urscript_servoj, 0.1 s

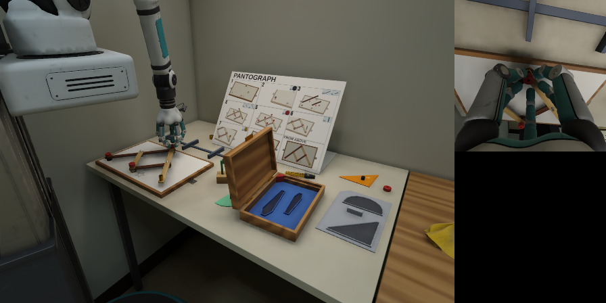R joints -47 59 106 1 15 162, 376 342 843, 0 0 -100, -44 -90 0, 29, tips 0 -23 146, 21 -7 146, 14 18 147, -12 19 146, -23 -6 147. Torso joints 863. Base. Camera 35 -615 1266, 48 76 -43, 84 -54 -2
servoj([-0.8213, 1.0345, 1.8499, 0.0115, 0.2572, 2.8350])
rq_move(208)
set_thumb([0.000, -0.023, 0.146])
set_index([0.021, -0.007, 0.146])
set_middle([0.014, 0.018, 0.147])
set_ring([-0.012, 0.019, 0.146])
set_little([-0.023, -0.006, 0.147])
set_torso([0.863])
set_base([0.000, 0.000, 0.0000])

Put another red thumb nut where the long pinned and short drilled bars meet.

servoj([-0.7859, 0.9814, 1.8701, -0.0430, 0.3186, 2.8605])
rq_move(211)
set_thumb([0.000, -0.021, 0.147])
set_index([0.020, -0.006, 0.146])
set_middle([0.012, 0.017, 0.147])
set_ring([-0.012, 0.018, 0.146])
set_little([-0.021, -0.007, 0.147])
